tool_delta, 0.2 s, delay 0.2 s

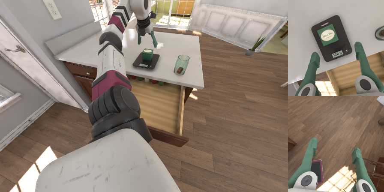R 358 146 -229, 68 73 6, 13 -4 -99, 100. L 22 258 654, 19 93 32, 89 -3 -45, 100. Camera 1333, 0 77 64, 100 0 0

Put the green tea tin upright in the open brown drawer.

R500500500500500500500 L538473556507512489500
